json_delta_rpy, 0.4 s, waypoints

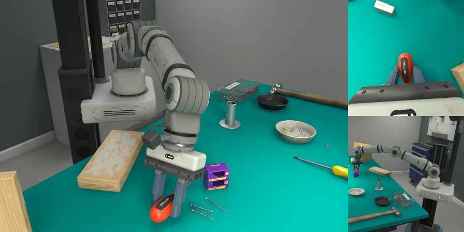R 143 -799 32, -21 -27 -94, -78 62 0, 35. Camera 100 -1285 457, 11 90 -42, 99 -12 0

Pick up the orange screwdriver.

{"arm": {"position": {"x": -8.4, "y": 22.5, "z": 62.5}, "rotation": {"roll": 0.1, "pitch": 0.0, "yaw": -6.1}, "grip": 0.26}}
